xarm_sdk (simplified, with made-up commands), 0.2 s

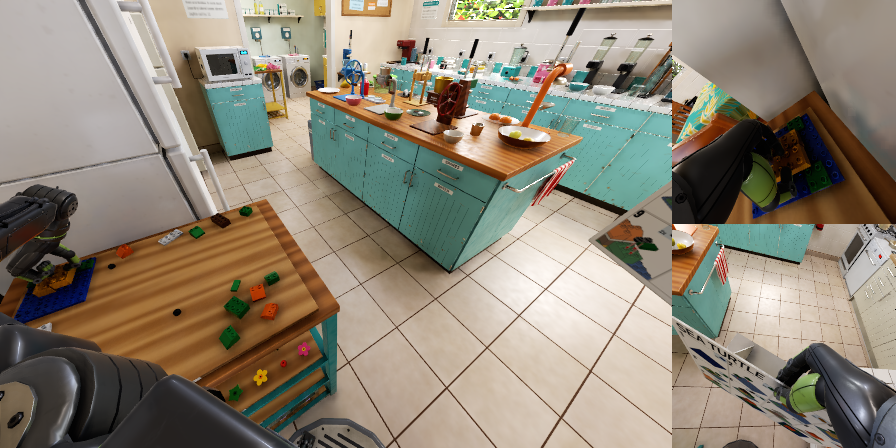R 478 -500 1289, 7 41 -91, 54 -78 -31, 0, tips 15 40 124, 22 53 125, 5 54 125, -13 51 121, -27 51 109. L 135 821 882, 3 1 -100, 85 -52 2, 9, tips 17 -30 107, 18 -62 107, 7 -44 67, -10 -41 60, -22 -40 54. Base. Head 24 41. Camera 98 35 1362, 69 30 -66, 40 -92 0
right.set_servo_cartesian([478.1, -499.7, 1288.9, -160.9, -15.7, 29.0])
right.set_gripper_position(0)
right.move_thumb(15.4, 40.3, 124.1)
right.move_index(22.0, 53.3, 125.3)
right.move_middle(4.7, 53.9, 125.4)
right.move_ring(-13.3, 51.5, 121.0)
right.move_little(-26.9, 50.7, 108.8)
left.set_servo_cartesian([135.4, 821.4, 881.9, 179.0, -1.4, 58.6])
left.set_gripper_position(76)
left.move_thumb(17.1, -29.5, 106.7)
left.move_index(17.8, -62.4, 107.3)
left.move_middle(6.6, -43.8, 67.1)
left.move_ring(-9.7, -41.5, 59.9)
left.move_little(-21.7, -40.0, 54.4)
base.move(0.0, 0.0, 0.0)
head.move(23.5, 41.3)

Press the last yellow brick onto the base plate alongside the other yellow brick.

right.set_servo_cartesian([477.7, -499.7, 1289.7, -160.8, -15.8, 28.9])
right.set_gripper_position(4)
right.move_thumb(16.2, 59.3, 116.0)
right.move_index(19.7, 39.1, 119.0)
right.move_middle(4.7, 52.1, 124.4)
right.move_ring(-12.3, 49.1, 120.4)
right.move_little(-26.8, 50.6, 108.7)
left.set_servo_cartesian([133.9, 822.0, 881.3, 179.0, -1.4, 58.6])
left.set_gripper_position(52)
left.move_thumb(17.0, -31.0, 105.4)
left.move_index(18.0, -59.4, 105.6)
left.move_middle(6.6, -44.2, 66.4)
left.move_ring(-9.7, -41.5, 60.0)
left.move_little(-20.7, -40.6, 53.8)
